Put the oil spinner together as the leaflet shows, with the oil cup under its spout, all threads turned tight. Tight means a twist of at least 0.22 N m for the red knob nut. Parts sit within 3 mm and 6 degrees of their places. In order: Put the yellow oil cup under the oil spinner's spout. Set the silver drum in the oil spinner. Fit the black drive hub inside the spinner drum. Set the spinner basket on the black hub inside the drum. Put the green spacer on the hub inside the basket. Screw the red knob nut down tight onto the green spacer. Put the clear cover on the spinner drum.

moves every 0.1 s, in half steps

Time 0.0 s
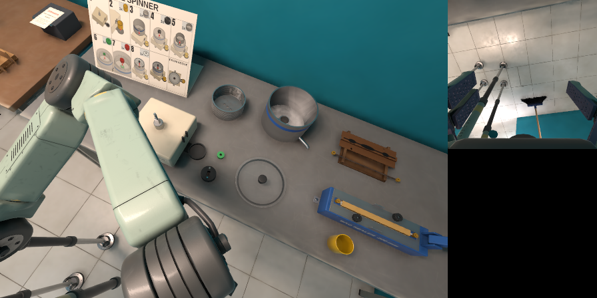C565 R496610246500600500583500444120e445579314

hold
B501498499
B505493498
B511487496
B516480494
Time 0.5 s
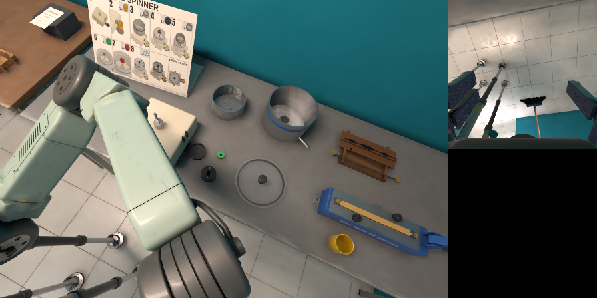C565 R501610245500600500582500443120e448579314

B521473492
B525467490
B528464489
B530461488
B532458487
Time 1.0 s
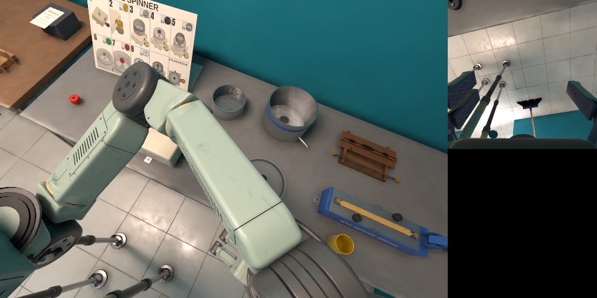C565 R525610241500600500580500440120e473579311

B532457487
B533458487
B532460488
B529462489
B526465490
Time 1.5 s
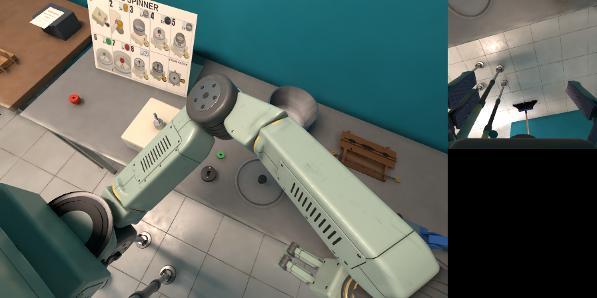C565 R553611234500600500577500437120e505579307

B522470491
B519476492
B514483494
B509489497
hold
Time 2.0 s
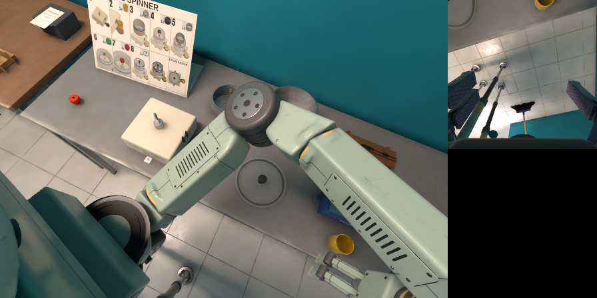C565 R566611231500600500576500435120e522579304

hold
hold
hold
hold
R508508504
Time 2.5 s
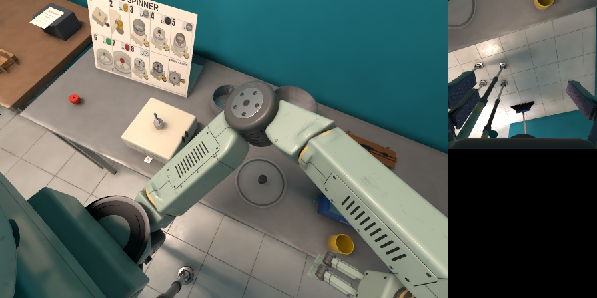C565 R566611231500600500576500435120e522579304

R516516509
R531532517
R545546524500498500460
R557560530500498500460
R565568534500498500460
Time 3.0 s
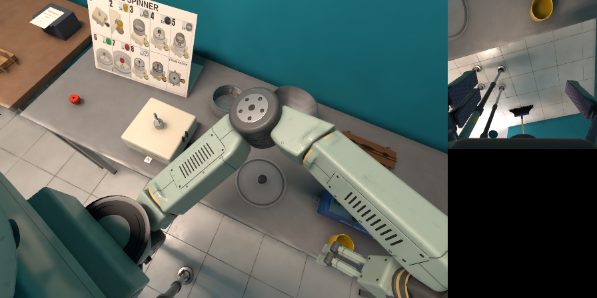C565 R577622237500600500577500436114e524584306

R569572536500500500461
R567568534
R569570534500498498500
R569570536
R569570536
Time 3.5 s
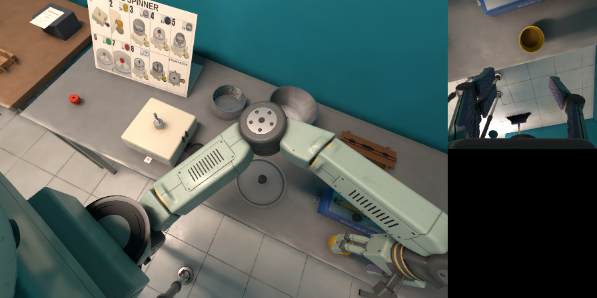C565 R594640246499600500577500436078e529595307

R565568534
R555560528
R541550521
R522536511
R508528504500498498500
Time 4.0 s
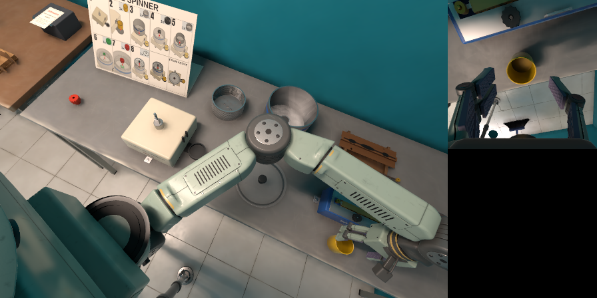C565 R605653251499600500577500436078e533603305

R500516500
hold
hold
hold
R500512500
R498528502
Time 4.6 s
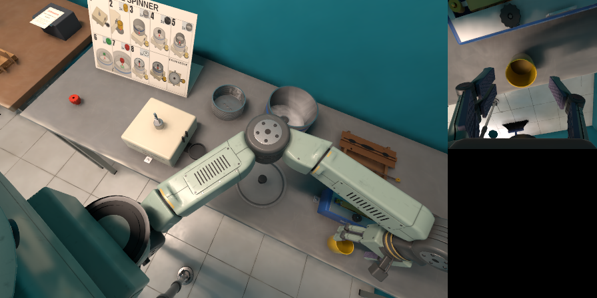C565 R605656251500600500578500437078e533604305

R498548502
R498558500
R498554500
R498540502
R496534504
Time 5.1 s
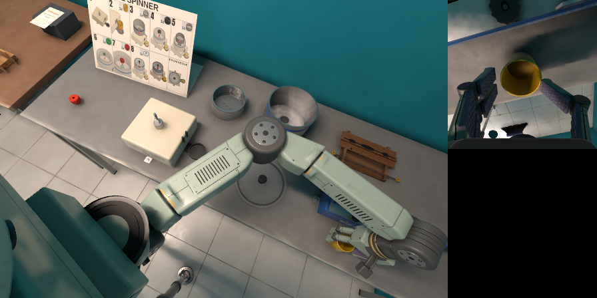C565 R605667251502600499578498437075e533610307

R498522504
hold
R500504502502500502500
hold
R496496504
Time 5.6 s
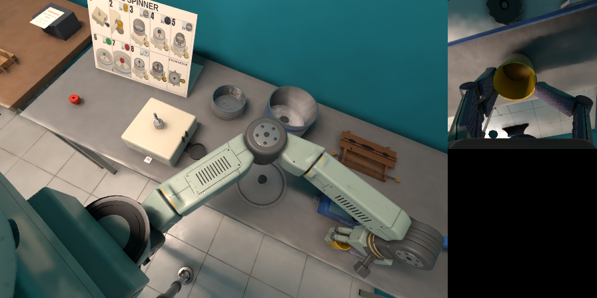C565 R605668251500600500578500437072e533610307

R490486508
R486472512
R486462514
R496452510
R508450506
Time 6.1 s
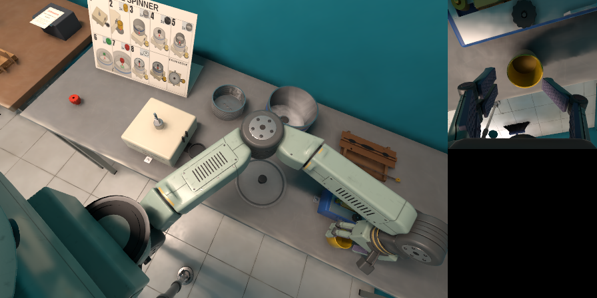C565 R602660254500600500578500437075e531607309

R514458504
R512472502
R506486500
hold
R500500500
R500502500
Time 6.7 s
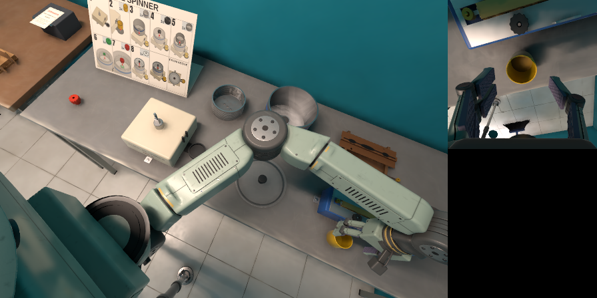C565 R604654254500600500578500437078e532604307

R500510502
R500520502
R500536504
R500546502
R500552502
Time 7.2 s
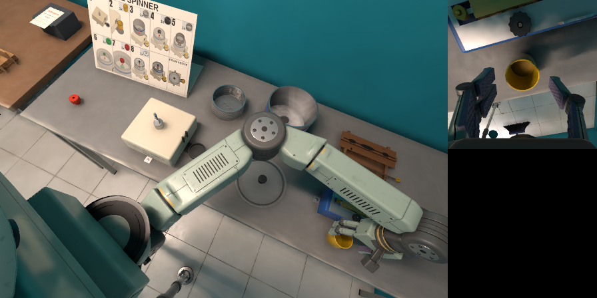C565 R604659255500600500578500437078e532607308

R500548500
R500534500
R500520500
R500510500
hold
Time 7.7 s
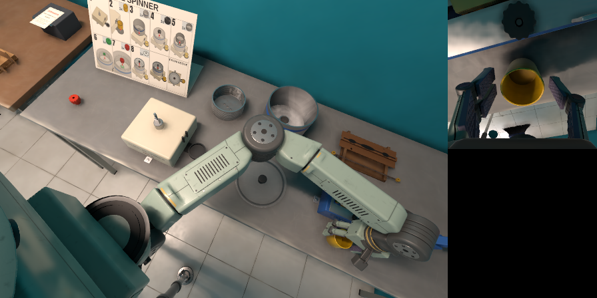C565 R604668255500600500578500437078e532611309

hold
hold
R500498500500500500472
hold
R500500500
hold
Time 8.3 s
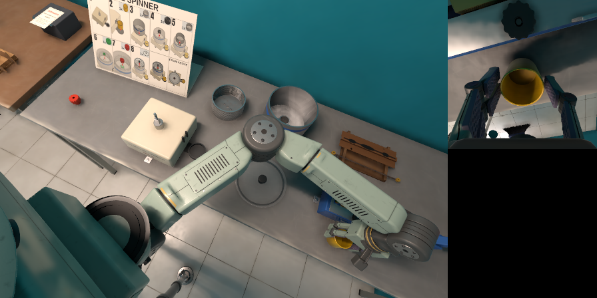C565 R604669255500600500578500437061e532611309

hold
hold
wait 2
R500486500
R498470502
R492442506500498500500
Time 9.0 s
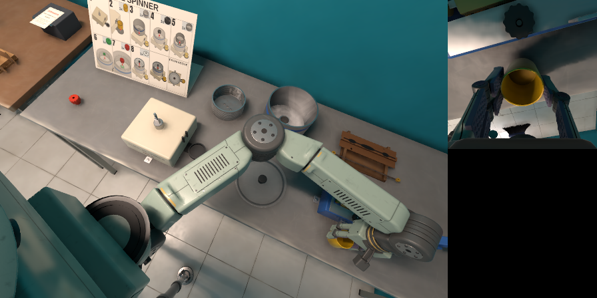C565 R604666255500600500578500437053e532609309

R482422511500494500500
R459420527500486500500
R435430542500478500500
R416452555500472500500
R408472559500470502500
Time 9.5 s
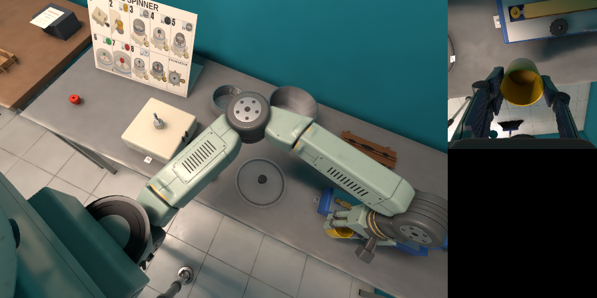C565 R592648263501600500586499449053e521599318

R404482563500468502500
R400486565498468502500
R400486563498468502500
R402486561500468502500
R402486563500468502500
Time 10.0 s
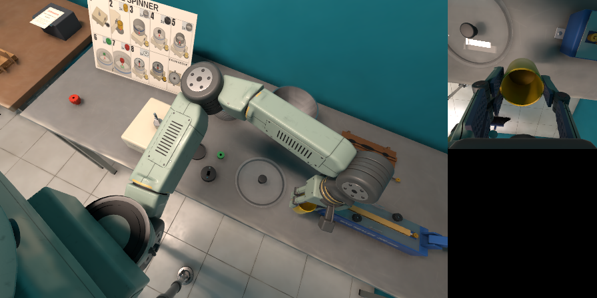C565 R566644279501600500597499475053e495596334

R404486563500468502500
R402486565500468502500
R404486561500468502500
R402486561500468502500
R400486563500468502500
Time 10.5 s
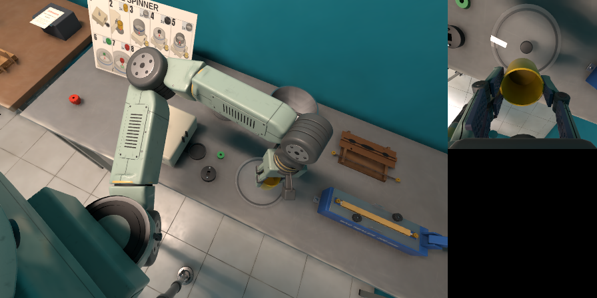C565 R542640295501600500600499503053e465596341

R400486565500468502500
R404486563500468502500e369486478
R402486563498468502500e367480463
R400484563500468502500
R404484563500468502500e387508458
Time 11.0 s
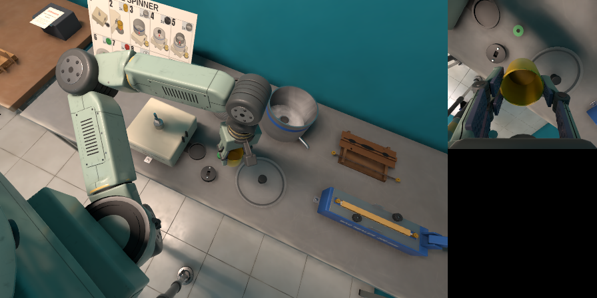C565 R518637310501600500596499529053e430595335

R404486563500468502500e386488440
R404486561500470502500e394486434
R412488555500472502500e412498441
R430504546500476500500e434500448
R451518534500484500500e452488452
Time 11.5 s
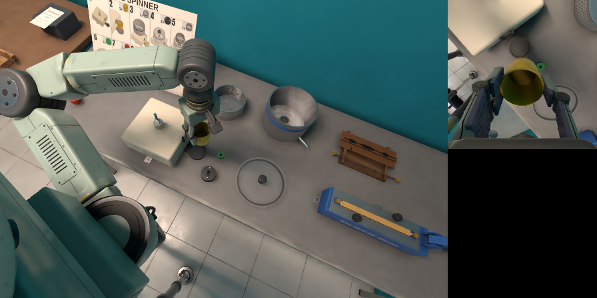C565 R493634326501600499584500555053e405594320

R473526519502492502500e473490471
R490528506
R500520500
R500508500
hold
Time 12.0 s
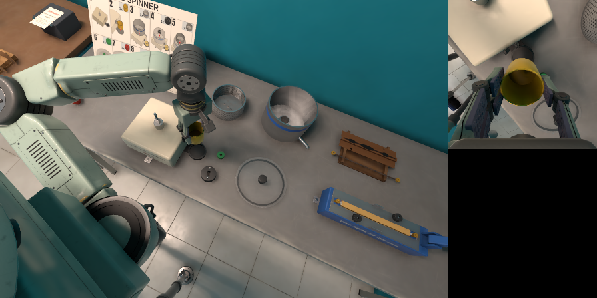C565 R489639329500600500582500558053e402594316

hold
R502510500
R502524500
R500548500
R500566502
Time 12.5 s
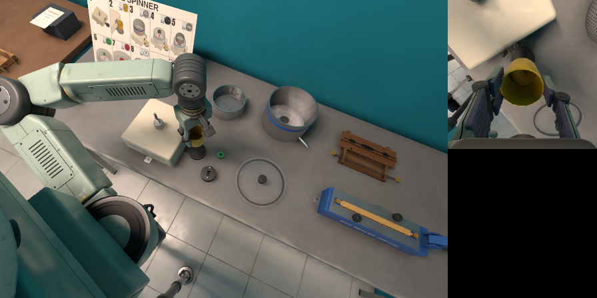C565 R489646329499600500582500558053e401596317

R500578500
R500580500
R500568500
R500554500
R500538498
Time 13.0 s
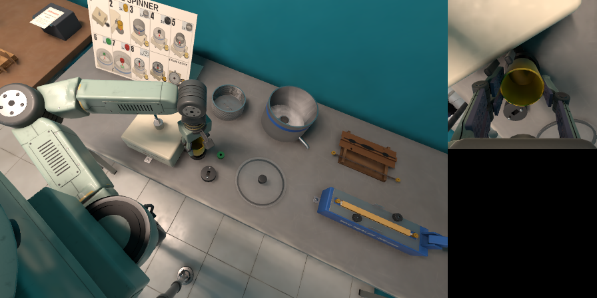C565 R490663329500600500582500558053e400605319

R500526500
R500518500
R500516500
R500510500
R500504500
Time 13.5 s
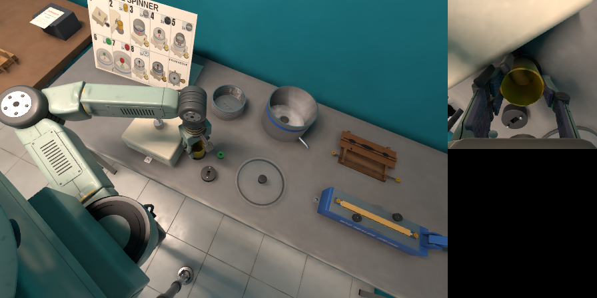C565 R490668329500600500582500558053e400607319

hold
hold
R500502500498500500515
hold
hold
hold
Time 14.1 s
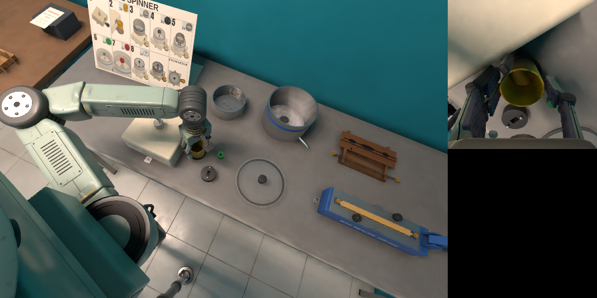C565 R490668329500600499582501558068e400608320

hold
hold
R500492500
R500480500
R502458500
R504430500
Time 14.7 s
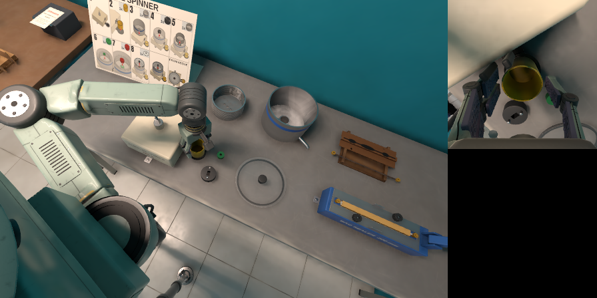C565 R490664329500600500582501558068e400606319

R518410505500504500500
R536406509500512500500
R562416514500522500464
R585438519500530500500
R603462524500536500500
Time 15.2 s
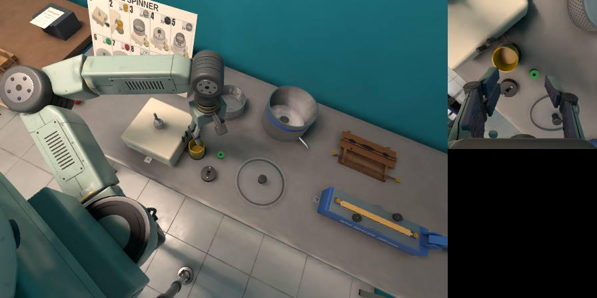C565 R501643332500600500589500546064e412595326

R611480526500538500500
R613490526500538498500
R613494526500538498500
R615494528502540498500
R615494528502540498500
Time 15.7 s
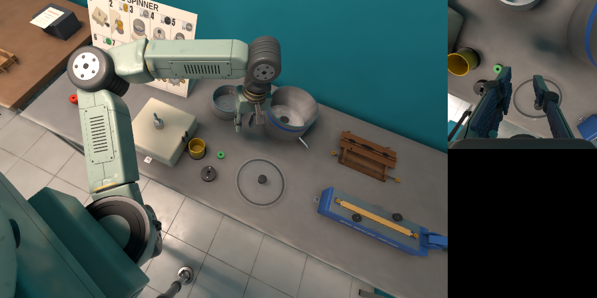C565 R531639338500600499599501513032e442594338

R611494526502538498500
R613494526502538498500
R613494528502540498500
R613494528502540498500
R613494528502538500500
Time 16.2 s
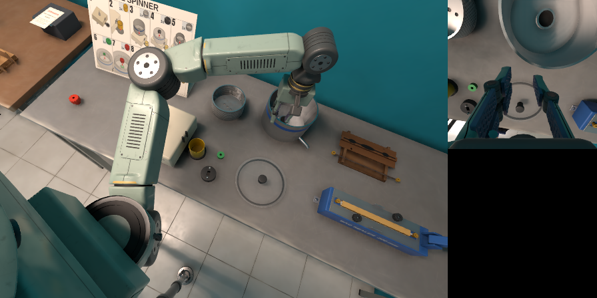C565 R559637345500600499598500478032e472595340

R613494526502538498500
R611496526502538498500
R605496528502536498500
R593498523502532498500
R571502516502524498500
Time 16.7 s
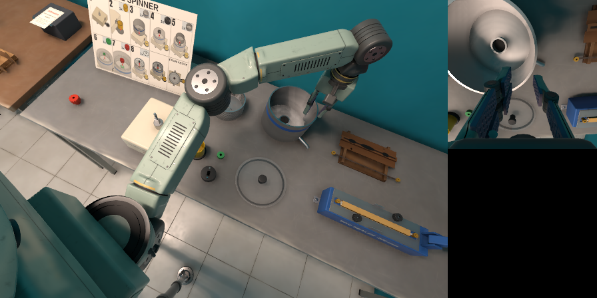C565 R585635350500600499587500451032e502597330

R544512511502516498500
R520520509
R504522506
R500512502502500500500
hold
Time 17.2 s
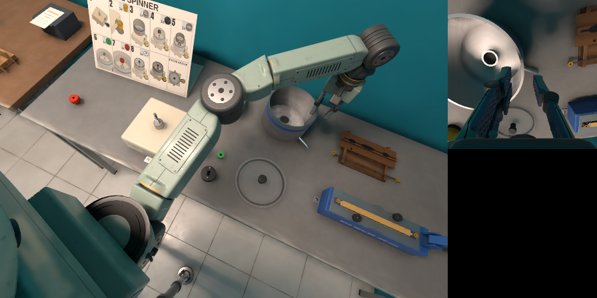C565 R592639352500600500582500443032e508599327

hold
hold
R498510502
R498522502
R498540502
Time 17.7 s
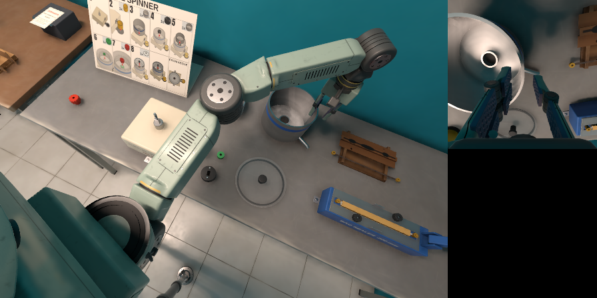C565 R592642352500600500582500442032e508600328

R500552502
R500560500
R500558500
R500544500
R500530500
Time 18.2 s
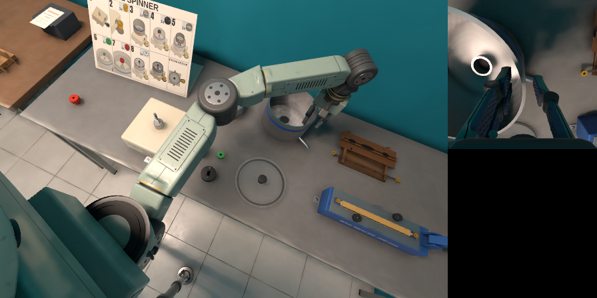C565 R592654353500600500582500442032e506606331

R500514500
hold
hold
R500500500
R500500500500500500468
hold
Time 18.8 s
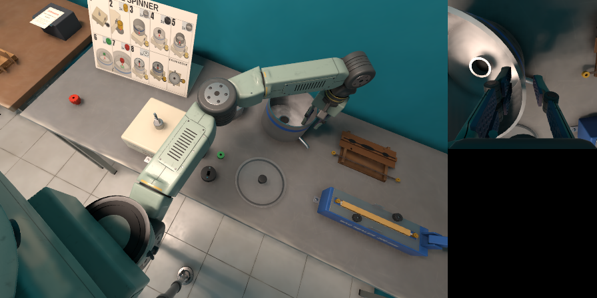C565 R592656353500600500582500443031e505607331

hold
hold
hold
hold
hold
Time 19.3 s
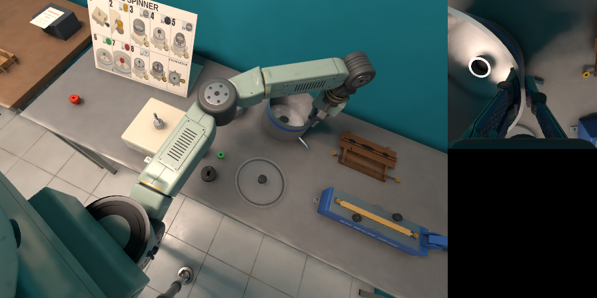C565 R592656352500600500582500442007e505607331

hold
hold
hold
R500488500
R500470500
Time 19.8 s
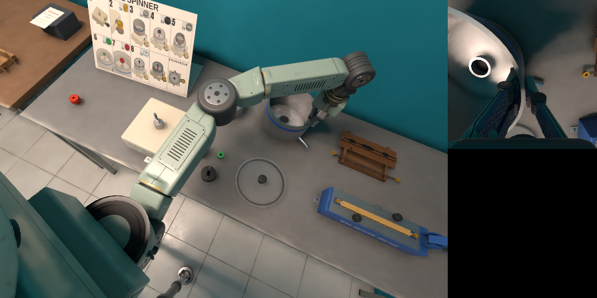C565 R592656353500600500582500442006e505607331

R496440500
R486416498502498500500
R470400495502496502500
R452398494502494502500
R430412494502492502500
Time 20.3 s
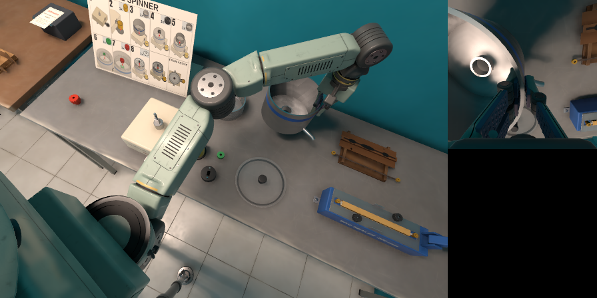C565 R587635352501600500583499445006e501597331

R410428491502488502500
R398450491500488504500
R392464488500486504500
R388472488500486504500
R386472488500486504500
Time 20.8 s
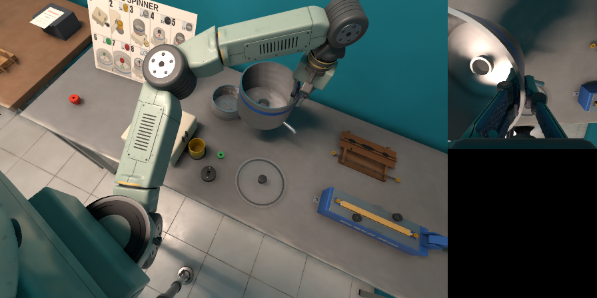C565 R561623349501600501589500455006e475590337

R386472488500486504500
R386474490500486504500
R386474490500486504500
R388474488500486506500e403484483
R388472488500486506500e403484477
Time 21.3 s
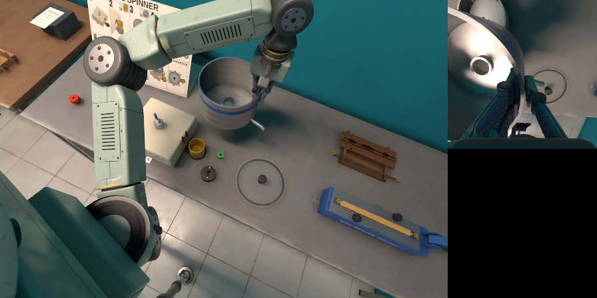C565 R532616347500600501594500467006e448587336

R388472490500486504500e405490473
R386474490500486504500e405496469
R386474490500486504500e407492461
R386474490500486504500e404474443
R388474490500486504500e408474437
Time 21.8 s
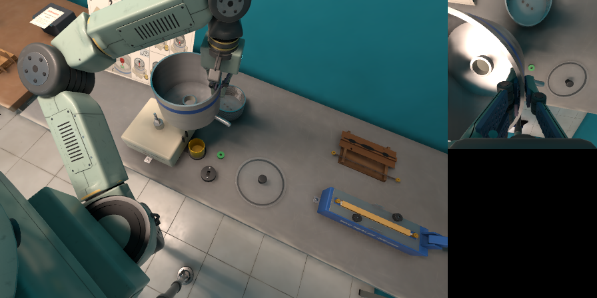C565 R503610344499600501598501479006e422584327

R390474490500486504500e420488441
R398478491498486504500e430504450
R418494493498490504500e445510460
R444512494500494504500e457504465
R470524497500496504500e473502477
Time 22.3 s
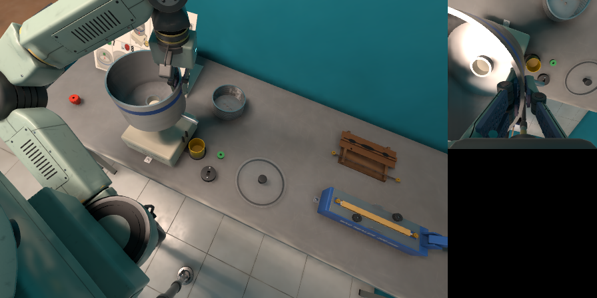C565 R480607342498600501599502489006e404585314

R488526500e486504492
R498516502e496504500
Re502498500
R500498498
R500498498
